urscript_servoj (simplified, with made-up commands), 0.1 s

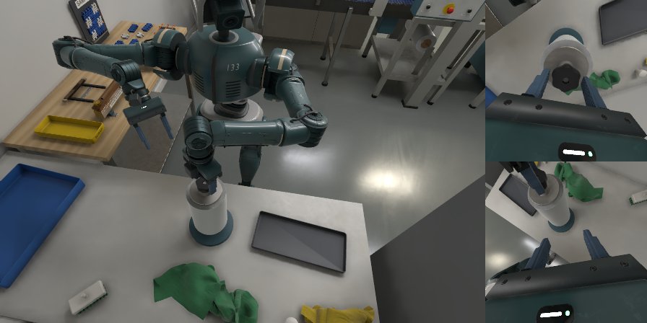R joints 108 53 -87 126 -86 64 28, 416 -87 350, 38 47 -80, 76 -65 -2, 64. L joints 99 24 -83 85 -82 101 -150, 494 89 307, 0 0 -100, 53 85 0, 61. Torso joints 429. Base. Camera 855 284 938, -59 -14 -80, -27 96 3
right: servoj([1.8924, 0.9279, -1.5149, 2.2039, -1.4997, 1.1156, 0.4866])
right: rq_move(106)
left: servoj([1.7360, 0.4241, -1.4541, 1.4752, -1.4363, 1.7629, -2.6253])
left: rq_move(113)
set_torso([0.429])
set_base([0.000, 0.000, 0.0000])

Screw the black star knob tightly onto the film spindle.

left: servoj([1.7421, 0.4268, -1.4630, 1.4734, -1.4247, 1.7543, -2.2624])
left: rq_move(107)
set_base([0.000, 0.000, -0.0003])
